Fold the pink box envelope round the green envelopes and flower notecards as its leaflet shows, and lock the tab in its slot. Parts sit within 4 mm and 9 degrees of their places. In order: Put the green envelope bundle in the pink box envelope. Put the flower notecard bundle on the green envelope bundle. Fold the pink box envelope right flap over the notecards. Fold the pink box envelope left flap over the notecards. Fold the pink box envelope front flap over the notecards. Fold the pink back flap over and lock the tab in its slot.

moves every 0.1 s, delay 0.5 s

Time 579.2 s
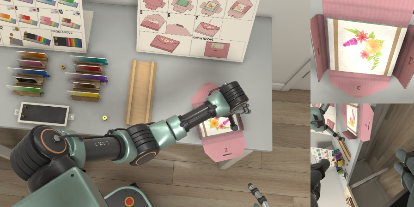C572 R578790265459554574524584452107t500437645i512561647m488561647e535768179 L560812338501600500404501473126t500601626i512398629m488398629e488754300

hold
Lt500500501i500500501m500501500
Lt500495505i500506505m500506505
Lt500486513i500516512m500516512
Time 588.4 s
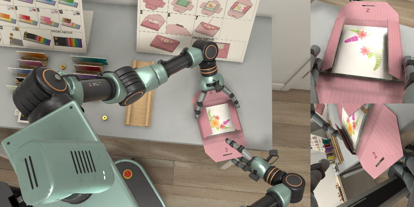C572 R570814307436550558537586466107t500437645i512561647m488561647e541759237 L558817346525567430404507472126t500575646i512426646m488426646e478756346

R498479502
R498480504 Lt500499501
R498481506
R497482509
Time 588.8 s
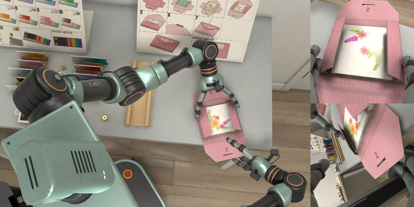C572 R570812307436551558537586466107t500437645i512561647m488561647e540760236 L558817346525567430404506472126t500575645i512426646m488426647e478756346

R497482510
R496483511i500498500
R496485512
R496487513
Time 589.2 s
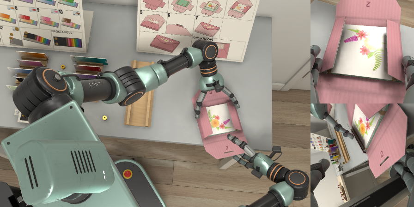C572 R570804309436551558537586466107t500437645i512562647m488561647e539761236 L558817346525567430404507472126t500575645i512426646m488426647e478756346

R496487514i500497500
R496488514
R496490514
R496492514 Lm500502500
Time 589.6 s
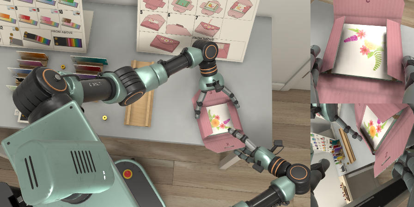C572 R569797313436551558537586466108t500437645i512563646m488561647e538761238 L558817346525567430404507472126t500575646i512426646m488426647e478756346

R496493515i500498501
R497494511 Lm500501500
hold
hold
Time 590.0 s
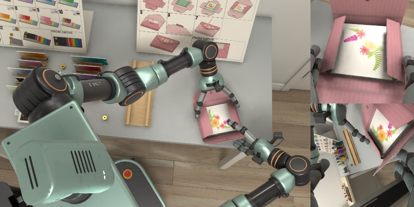C572 R568792318436551558537586466107t500437645i512562646m488561647e537760242 L558817346525567430404507472126t500575646i512426646m488426647e478756346

hold
R495503508500499499500 Lt500499500
R491506516499497498500
R488507521498496497500 Lm500501501
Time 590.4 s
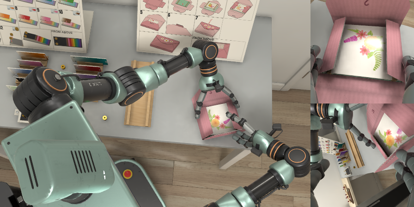C572 R567790324436551558537586466107t500437645i512562646m488561647e537758246 L558817346525567430404507472126t500575646i512426646m488426646e478756346

R488508519497496497500
R488511515496494496500
R487515510496493495500
R486517506496492494500 Lm500502501
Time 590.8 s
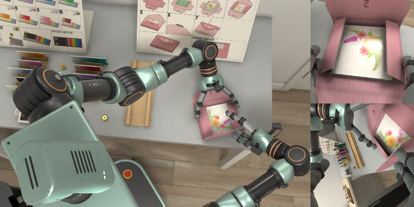C572 R566790325436551558538586466107t500437645i512561647m488561647e537758247 L558817346525567431404507472126t500575646i512426646m488426646e478756346

R486518502496492494500i500500501
R487516500496492494500i500501500 Lt500498501
R488514498497493494500
R492511497498495496500
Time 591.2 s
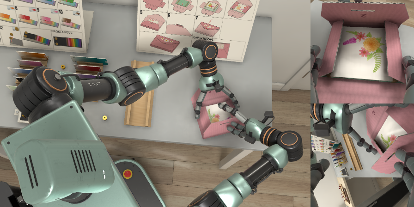C572 R562794333435556551544583465107t500437645i512560647m488561647e537754254 L558817346525567431404507472126t500575645i512426646m488426647e478756346

R496509495 L499499499m500501500
R499507496
R499505497 Lt500498501
R499499498
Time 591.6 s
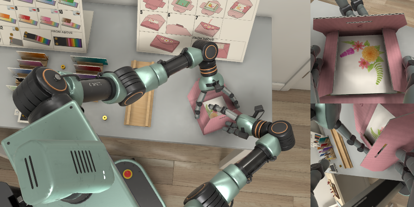C572 R557801334435564540554576466107t500437645i512561647m488561647e535752259 L558817346525567431404507472126t500576645i512426646m488426647e478756346

R499496497
R499495495
R500497493 Lt500498501
R501499494
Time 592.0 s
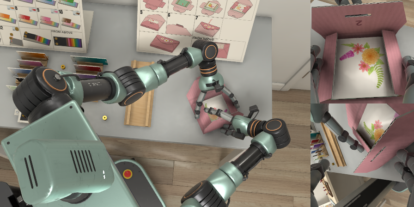C572 R555805333436568536559574466107t500437645i512562646m488561647e533753260 L558817346525567430404507472126t500575645i512426646m488426647e478756346

R501501495i500498501
R500503497
R499503498
Ri500498500
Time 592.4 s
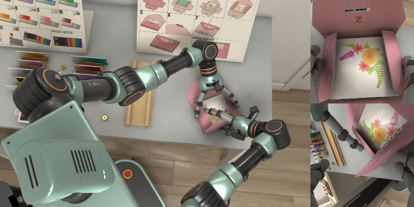C572 R555805332436568536559574466108t500437645i512563646m488561647e533753259 L558817346525567430404507472126t500575645i512426646m488426647e478756346

hold
hold
R500498497 L499496499
R501496494 L499493499
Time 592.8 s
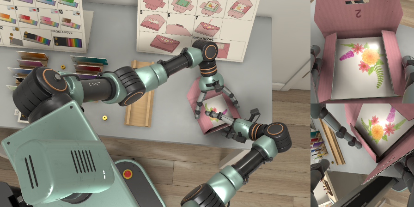C572 R556806330436567536559574467107t500437645i512562647m488561647e533754258 L558817346525567430404507472126t500575646i512426646m488426647e478756346

R503493489501500501500 L499488499
R505490485501501501500 L499484499
R509485482502503502500i500499500 L499481499m500499500
R511481480502505504500i500501500 L497481499t500501500m500499500
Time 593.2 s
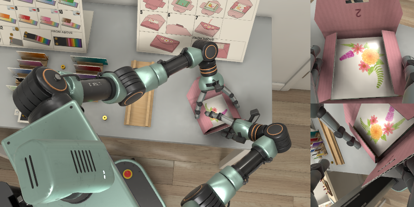C572 R556806330436567536559574467107t500437645i512561647m488561647e533754258 L558817346525567430404507472126t500575646i512426646m488426647e478756346

R512479479503506505500 L493481500501500499500t500501499
R512479481503506505500 L489484500501500498500
R508483485502505504500 L488488500500500497500
R505489490502503503500 L490492501500501497500
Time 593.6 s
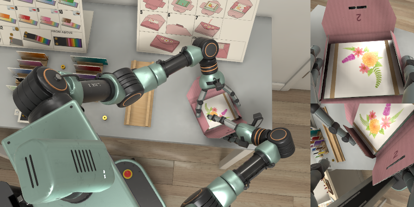C572 R558803325435567538557575467107t500437645i512561647m488561647e533756255 L558813346525567431404507472126t500574646i512426646m488427647e477757345

R502494495 L493496501
hold
R499499500500500500500
L500499499
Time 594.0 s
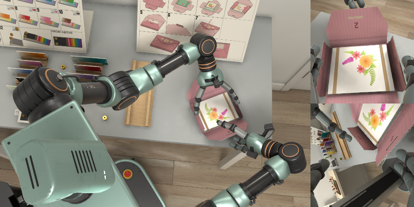C572 R563795318435561545550579465107t500437645i512561647m488561647e534759247 L555806346527568431405509472126t500575645i512426646m488425647e473760343

R499499499
hold
B500499501
B501497504
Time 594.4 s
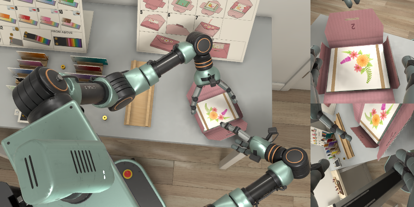C572 R564793316435559547548581465107t500437645i512561647m488561647e536760245 L553805347528567431405511472126t500575645i512426646m488426647e470762343

B502495508
B502492512
B502491513
B502492511
B502495508
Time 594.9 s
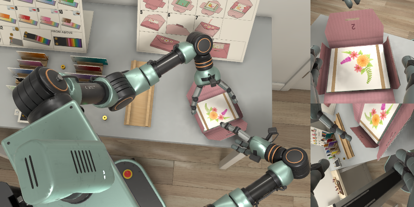C572 R564793316435559547548581465107t500437645i512561647m488561647e535760244 L553805347528567431405511472126t500575645i512426646m488426647e470762343

hold
hold
B500500501
hold
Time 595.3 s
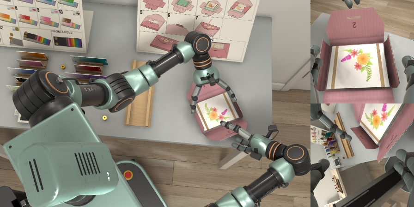C572 R565793318433559545549581467107t500437645i512561647m488561647e538760245 L552805348529567432405511470126t500575645i512426646m488426647e470762342

B500498502
B501497503
B501497505
B501497505
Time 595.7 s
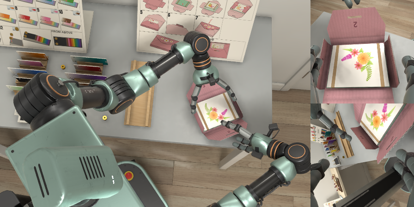C572 R565793318433559545549581467107t500437645i512561647m488561647e539760245 L552805348530567432406511468126t500575645i512426646m488426647e469762341

R499499500 B501496505
B501496506
B501496506
B501496507
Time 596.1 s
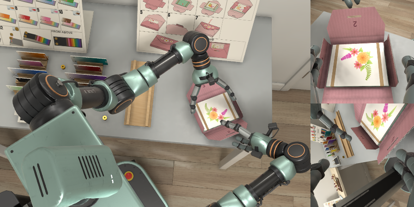C572 R565793318432559544549581468107t500437645i512561647m488561647e540760245 L552805348531567433406511468126t500575645i512426646m488426647e469762341

B502495507
B502495508
B502495508
B501494508
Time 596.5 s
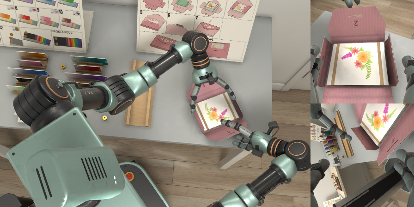C572 R565793319432559543550581468107t500437645i512561647m488561647e541760246 L552805349532567433406511466126t500575645i512426646m488426647e469762340

B501494508
B501494508
B502495508
B502495508
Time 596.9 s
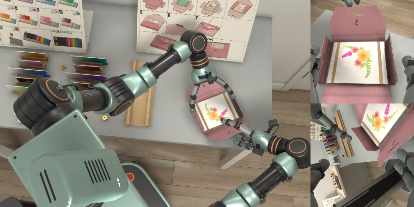C572 R565793320431559542550581469107t500437645i512561647m488561647e543760246 L552805350533567434407511464126t500575645i512426646m488426647e469762339

B502495508
B501495508
B501495507
B501495507
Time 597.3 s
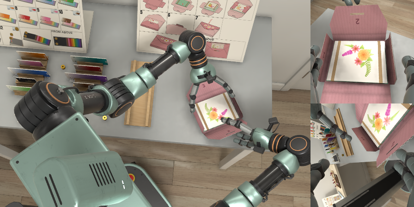C572 R566793321430559540551581471107t500437645i512561647m488561647e545760247 L551804350535567435408511462126t500575645i512426646m488426647e469762338

B502495507
B501496506
B501496506
B501497505
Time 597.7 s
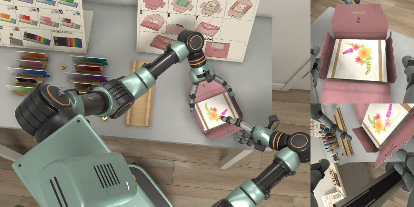C572 R566793323429559538552581472107t500437645i512562647m488561647e547760248 L551805351536567435409511460126t500575645i512426646m488426647e469762337

B501497505
B501498504
B500498503
B500498502
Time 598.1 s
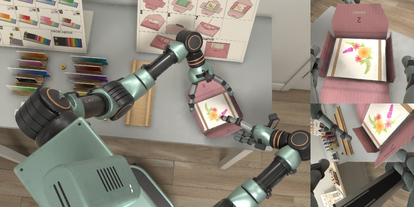C572 R566793323428559537552581473107t500437645i512562647m488561647e548760248 L550805352537567436410511458126t500575645i512426646m488426647e469762336

hold
hold
hold
hold
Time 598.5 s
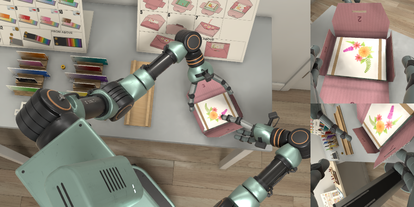C572 R566793324428559536553581473107t500437645i512562647m488561647e550760249 L550805352538567437410511457126t500575645i512426646m488426647e469762335

L500503501501499499500
L501507502501499498500
L503511502502499496500
L505511503504499493500
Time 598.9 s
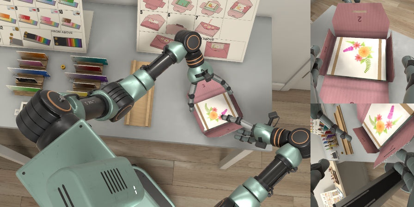C572 R566793324428559536553581474107t500437645i512562647m488561647e550760248 L550805352539567437410511457126t500575645i512426646m488426647e469762335

L507509503504499493500
L510505504
L512503505500500500500
L509505504498500504500
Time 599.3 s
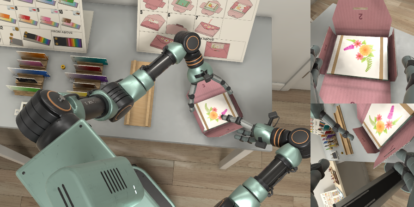C572 R566793324428559536553581474107t500437645i512562647m488561647e550760248 L551807353540567438411513456126t500575645i512426646m488426647e468762335

L504508501497500507500
L500510499496500509500
L497508499497500507500t500500501
L496506499498500505500t500499500i500505500m500505500
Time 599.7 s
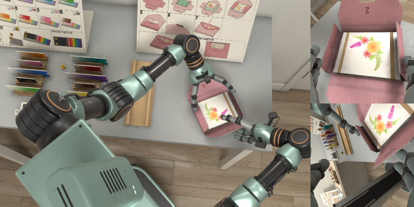C572 R566793324428559536553581474107t500437645i512562647m488561647e550760248 L554810355546566441413521456126t500575645i512426646m488426647e469762335

L495503498i500513500m500513500
L496500498500499500500t500499500i500512500m500499500
Li500511500m500495500
Li500512500
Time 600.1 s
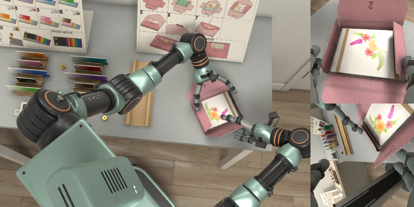C572 R566793324428559536553581474107t500437645i512562647m488561647e550760249 L556814355539567437411509455126t500575645i512426646m488425647e475756339

Lt500498501i500502500m500501500
L499500499t500493503i500501501m500507502
Lt500492502i500500501m500507501
L499500499500499499500
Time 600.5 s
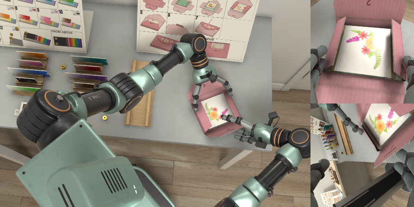C572 R566793324428559536553581474107t500437645i512562647m488561647e550760248 L555815355537568436411507455124t500575645i512438647m488429647e476755340

hold
L499500499t500497501i500502500m500503501
L500500500501499500500t500496500i500503499
Lm500503500
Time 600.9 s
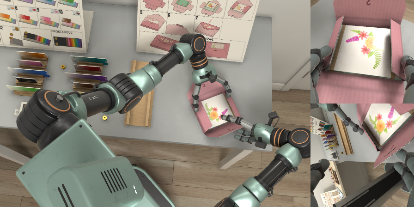C572 R566793324428559536553581474107t500437645i512562647m488561647e550760248 L555816355538568436411507455118t500572647i512443647m488429647e476756340

L499500499501499499500t500496500i500502500m500504500
Lt500496500i500503500m500505500
L499500499500499499500t500495500i500503500m500505500
L499500499t500495500i500504500m500504500
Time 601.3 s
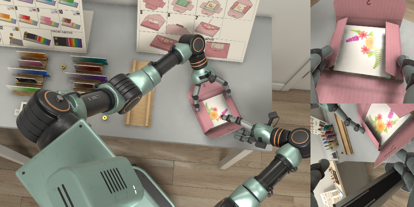C572 R566793324428559536553581474107t500437645i512562647m488561647e550760248 L554816355539567437412507454111t500567647i512445647m488433648e475756339

L499501499500499500500t500495500i500504500m500504500
L499501499t500495500i500504500m500505500
L499502499t500493500i500505500m500506500
L499502499t500491500i500505500m500507500
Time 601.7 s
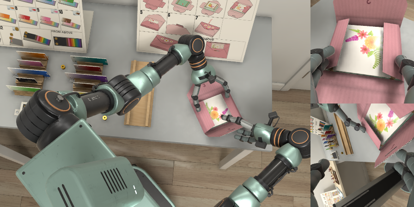C572 R566793324428559536553581474107t500437645i512562647m488561647e550760248 L555816355540568438412508453104t500564647i512449647m488437648e474757339

L499503500t500489500i500504500m500508500
L499504500t500488501i500503500m500509501
L499505500t500487501i500503500m500510501
L499505499t500489500i500503500m500511500
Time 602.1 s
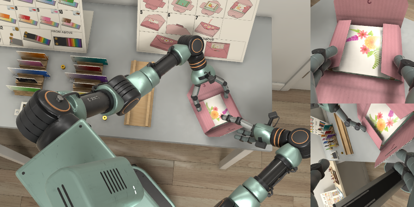C572 R566793324428559536553581474107t500437645i512562647m488561647e550760248 L554816355540567438413508452097t500561646i512453647m488441647e474757339

Lt500487500i500503500m500511500
Lt500486500i500503500m500510500
Lt500487499m500511499
Lt500489499i500503500m500512500
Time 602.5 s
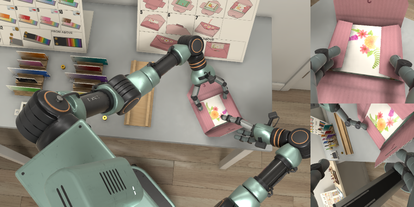C572 R566793324428559536553581474107t500437645i512562647m488561647e550760249 L555817355540567438413508452086t500554646i512458647m488445647e474757339

Lt500496500i500499500m500508500
Lt500503500i500497500m500505500
R498498501 Lt500507500i500494500m500503500
R496496510500499500500 Lt500508500i500494500m500501500
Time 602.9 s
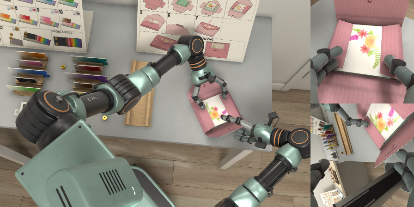C572 R566793324428559536553581474107t500437645i512562647m488561647e550760249 L555817355541567438413509452070t500543646i512461647m488452647e475756339

R494494519 Lt500508500i500495500
R491494524 Lt500508501i500496500m500500501
R489495525 L497504498500500501500t500508501i500497500
R489498523 L497504498m500499500
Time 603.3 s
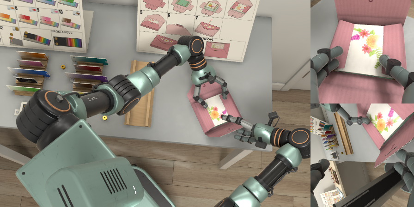C572 R566793324428559536553581474107t500437645i512562647m488561647e550760249 L555817355541567439413510452063t500537645i512460647m488454647e474757339

R490501522 Lt500507500i500498500
R492505519i500499500 L497504498
R493507517 Lt500508500
R494511513
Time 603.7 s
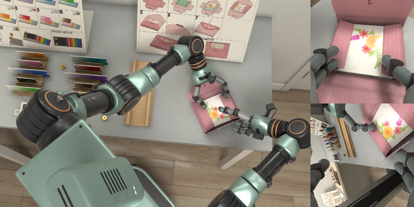C572 R564791332427559535553581474107t500437645i512562647m488561647e550757254 L555817355541567438413509452070t500541645i512455647m488453647e474757339

R495511510
R496508505
hold
hold
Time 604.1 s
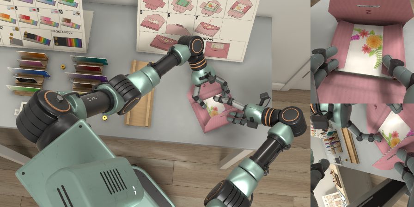C572 R560793340427559535553581474107t500437645i512562647m488561647e549753260 L555817355541567438413509452072t500542645i512453647m488453646e474757339

hold
R497506499500498499500i500501500
R494514498499496497500
R490517495497493494500
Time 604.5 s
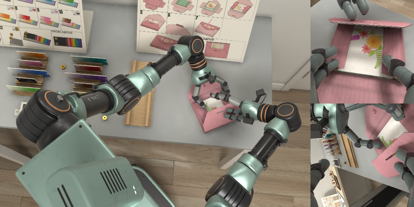C572 R558796344427559535553581474107t500437645i512561647m488561647e550750263 L555817355541567438413509452072t500542645i512453647m488453646e474757339

R488516492497491492500
R492512491498493494500
R498510492i500502499
R501507495
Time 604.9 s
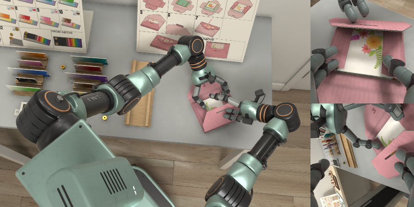C572 R558798344427560534554580475107t500437645i512561647m488561647e549750263 L555817355541567438413509452073t500542645i512453647m488453646e474757339

R501504497i500503499
R500499497i500503500
R500496496m500503499
R501496494m500503499
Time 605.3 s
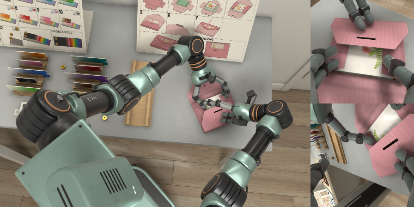C572 R555804341430567525563574478106t500437645i512560647m488561647e547750265 L555817355541567438413509452073t500542645i512453647m488453646e474757339

R502498494
R502500494
R501502495
R500503497m500499500
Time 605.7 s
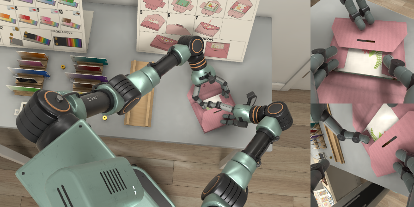C572 R555805340430567525564574478106t500437645i512561646m488560647e547751264 L555817355541567438413509452073t500543645i512453647m488453646e475757339

R500503499
R499503499i500504499
hold
Ri500506499m500503500
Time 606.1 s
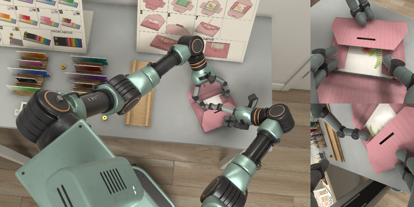C572 R556805338430567525563574478107t500437645i512561647m488562646e547752263 L555817355541567438413509452073t500543645i512453647m488453646e475757339

hold
Ri500507498m500504500
L497500498
Ri500508498m500505500 L497496498
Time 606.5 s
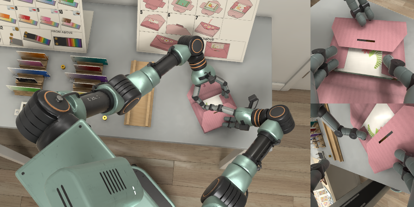C572 R557806337430567525564574478105t500437645i512559647m488559646e547752263 L555817355541567438413509452073t500543645i512453647m488453646e475757339

L498491499i500499500m500499500
L499488499
Ri500508499m500506499 L500490498502497497500t500502500m500499500
Rm500506499 L501495498503495495500i500499500
Rm500507498 L500498498503496496500
Ri500508498
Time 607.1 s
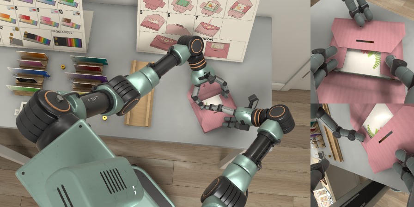C572 R557806338430568525564574478105t500437645i512560647m488559647e547752263 L554816355541567438413509452078t500548646i512453647m488452646e474757338

hold
Ri500508498 Lt500495500i500503500m500505500
Rm500507498 Lt500488500i500511500m500512500
Lm500512500
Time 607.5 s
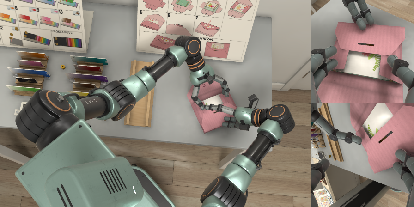C572 R556805338431568525564574478106t500437645i512561647m488560647e547752263 L555814355546567442415514449081t500550646i512452647m488451646e470761335

Lt500492500i500511500m500512500
Rm500507499 Lt500489500i500512500m500512500
Ri500509498 L500500499t500489500i500512500m500512500
Rm500508499 Lt500488500i500513500m500512500
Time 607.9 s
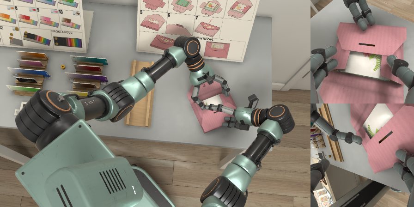C572 R556805338431568525564574478106t500437645i512561647m488560647e547752263 L555813355547568443416515448077t500547646i512453647m488454646e469762335

Lt500496499i500504499m500503499
Lt500485496i500512497m500511498
Lt500497500i500502500m500501500
Lt500489497i500510498m500509498
